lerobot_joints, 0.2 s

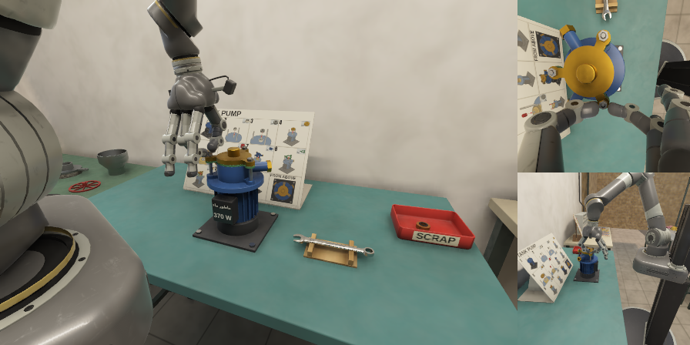R joints 38 27 84 124 -60 71 -151, 423 198 205, 10 -10 -99, -94 -33 -6, 13, tips 0 -20 158, 30 99 174, 0 17 161, -30 99 174. Torso joints 732. Camera 104 -285 371, 66 66 -36, 70 -71 -2
{"j1.pos": 38.2, "j2.pos": 26.7, "j3.pos": 84.1, "j4.pos": 123.9, "j5.pos": -60.2, "j6.pos": 71.3, "j7.pos": -150.8, "grip.pos": 8, "thumb_x.pos": 0.0, "thumb_y.pos": -19.5, "thumb_z.pos": 157.8, "index_x.pos": 30.3, "index_y.pos": 98.6, "index_z.pos": 174.3, "middle_x.pos": 0.0, "middle_y.pos": 16.6, "middle_z.pos": 160.6, "ring_x.pos": -30.3, "ring_y.pos": 98.9, "ring_z.pos": 174.3, "t1.pos": 731.7}

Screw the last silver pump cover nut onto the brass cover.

{"j1.pos": 34.5, "j2.pos": 22.7, "j3.pos": 82.3, "j4.pos": 125.8, "j5.pos": -63.3, "j6.pos": 70.1, "j7.pos": -145.3, "grip.pos": 9, "thumb_x.pos": 0.0, "thumb_y.pos": -20.0, "thumb_z.pos": 157.9, "index_x.pos": 30.3, "index_y.pos": 115.3, "index_z.pos": 164.2, "middle_x.pos": 0.0, "middle_y.pos": 17.1, "middle_z.pos": 160.6, "ring_x.pos": -30.3, "ring_y.pos": 115.6, "ring_z.pos": 164.1, "t1.pos": 731.6}
